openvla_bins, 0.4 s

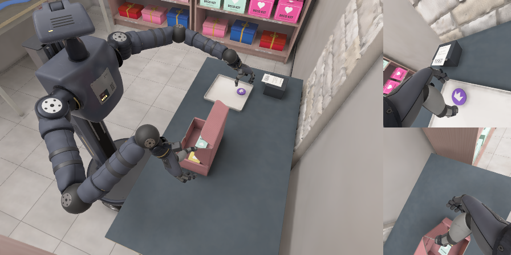R 7 125 828, 68 -3 73, -4 100 9, 81, tips 15 -1 124, 21 95 125, 4 95 125, -13 94 122, -28 95 107. L 299 -258 1333, 1 60 80, -95 24 -17, 69, tips 15 -5 124, 24 -89 125, 7 -89 125, -10 -41 66, -21 -39 60. Base. Camera 987, 1 -60 -80

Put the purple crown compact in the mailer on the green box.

128 128 128 128 128 128 214 128 128 128 128 128 128 128 128 128 128 128 128 128 128 128 128 130 131 127 127 127 183 128 128 128 128 128 128 128 128 128 128 128 128 128 128 128 128 128 128
